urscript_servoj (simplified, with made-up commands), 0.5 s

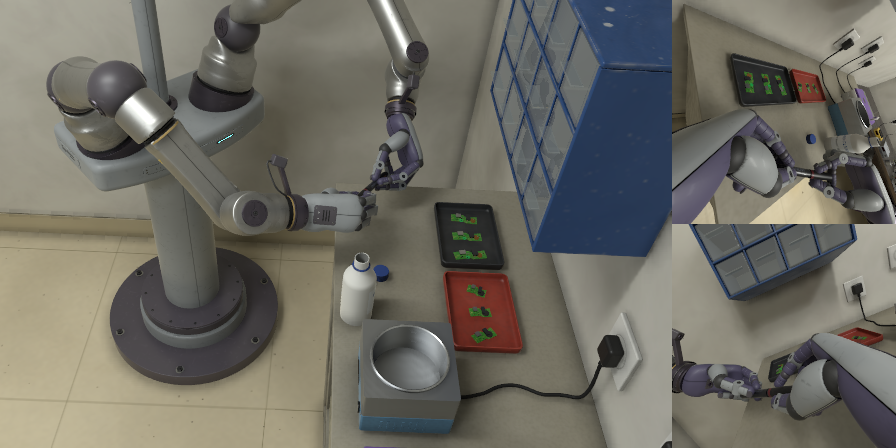R joints -3 55 87 -95 -48 106, 638 51 91, -28 84 -47, 91 39 16, 0, tips 16 36 138, 23 60 136, 5 37 98, -11 31 88. L joints 3 37 89 55 30 13, 618 121 83, 13 -96 -25, -76 -26 60, 0, tips 18 -40 136, 23 -54 136, 6 -60 139, -11 -28 71. Camera 1283 -655 952, -51 50 -70, 67 74 5
right: servoj([-0.0574, 0.9571, 1.5098, -1.6618, -0.8307, 1.8430])
right: rq_move(255)
right: set_thumb([0.016, 0.036, 0.138])
right: set_index([0.023, 0.060, 0.136])
right: set_middle([0.005, 0.037, 0.098])
right: set_ring([-0.011, 0.031, 0.088])
left: servoj([0.0486, 0.6412, 1.5474, 0.9569, 0.5245, 0.2285])
left: rq_move(254)
left: set_thumb([0.018, -0.040, 0.136])
left: set_index([0.023, -0.054, 0.136])
left: set_middle([0.006, -0.060, 0.139])
left: set_ring([-0.011, -0.028, 0.071])

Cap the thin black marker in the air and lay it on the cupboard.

right: servoj([-0.0815, 0.9609, 1.5296, -1.6267, -0.8164, 1.8156])
right: set_thumb([0.020, 0.058, 0.131])
right: set_index([0.022, 0.052, 0.132])
right: set_middle([0.005, 0.036, 0.099])
left: servoj([0.0428, 0.6422, 1.5478, 0.9568, 0.5201, 0.2337])
left: rq_move(255)
left: set_thumb([0.019, -0.063, 0.126])
left: set_index([0.022, -0.048, 0.133])
left: set_middle([0.005, -0.042, 0.128])
left: set_ring([-0.011, -0.028, 0.070])
